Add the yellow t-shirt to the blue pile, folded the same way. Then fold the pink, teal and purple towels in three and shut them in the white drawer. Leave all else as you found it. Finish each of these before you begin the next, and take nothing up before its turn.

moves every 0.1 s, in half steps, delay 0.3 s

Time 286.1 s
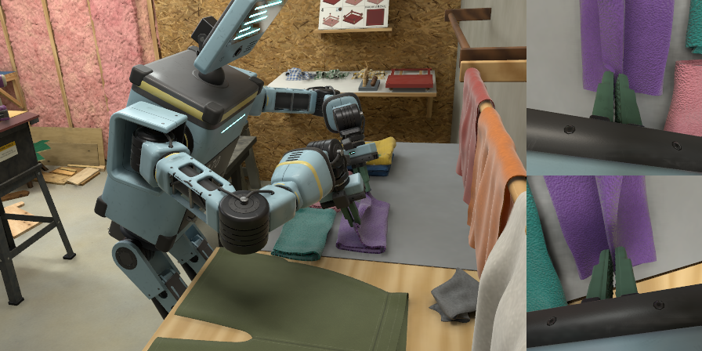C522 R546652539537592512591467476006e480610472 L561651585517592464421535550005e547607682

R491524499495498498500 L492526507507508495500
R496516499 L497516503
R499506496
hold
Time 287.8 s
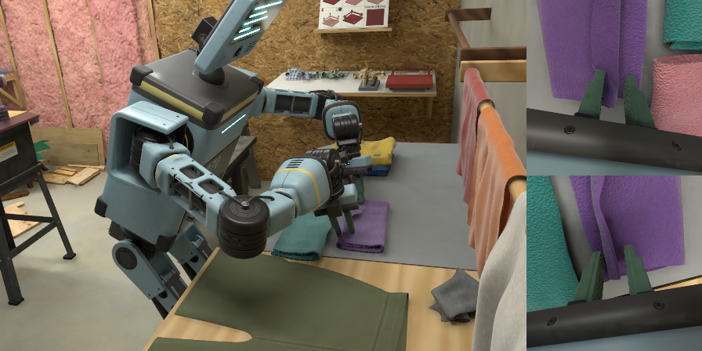C522 R540658541525596514595479475025e481612473 L555658587507596474417520552023e548608678

R477468508506502517500 L479468507507488519500
R498446501503502509503 L498446501503494509506
R513434493500502500500e510460499 L511434496498496501500
R514432486499502492504 L520432497495496493503
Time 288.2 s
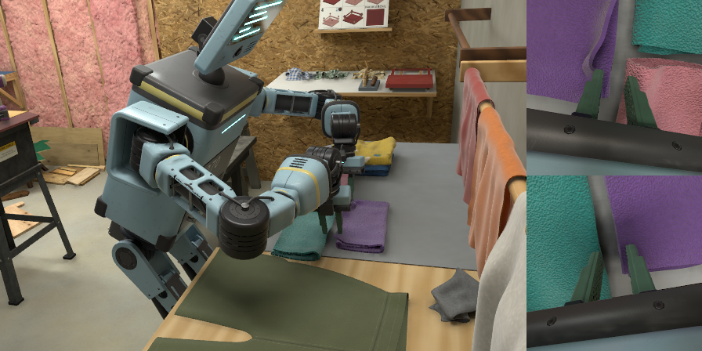C522 R532656544509598520596497473029e481612473 L546657590493598480410502543026e548608678

R509440467498504484500 L528438507493496486500
R501452444497504480500 L531450516490494482503
R495460427496506478500 L535460528489494481500
R491466420497506480505 L535468534490494482500
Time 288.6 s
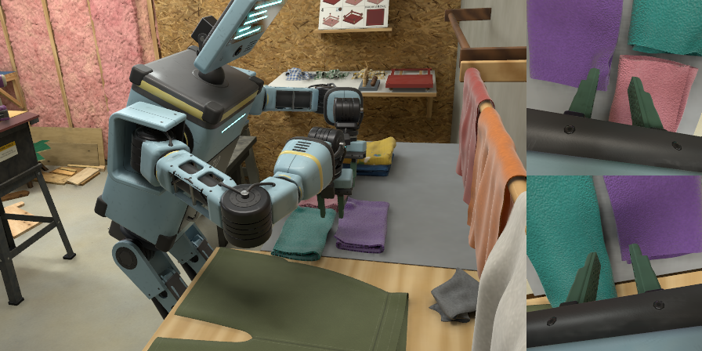C522 R534641541513597520595493471036e481604470 L550641590497597477408507539035e549601679

R488474419496504482500 L534474535492494484500
R487484428497504486500 L528482532493496486500
R493492456499502492500 L517490519
L506498506499498498503
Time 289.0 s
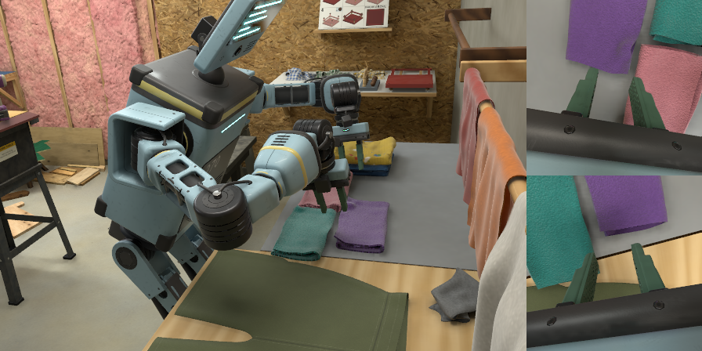C522 R533634526527595517592479468041e466601460 L557634596509595470408520534038e545599689

hold
L500502500500500500500
hold
hold
